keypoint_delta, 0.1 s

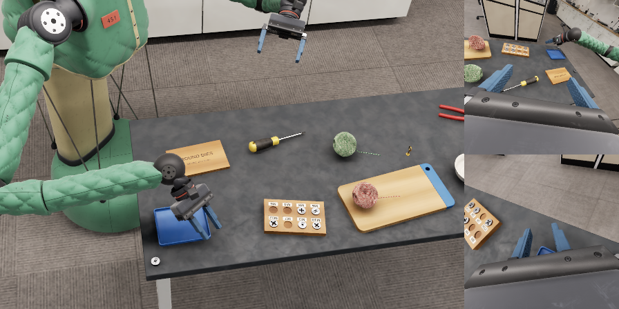R 18 1534 947, 57 64 -52, -68 0 -74, 40. L 212 1352 1476, -24 34 -91, -97 -7 23, 110. Camera 1611, 4 78 62, 100 -5 0

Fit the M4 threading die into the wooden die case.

R451502484497502493485502492 L500500500500500500500500500
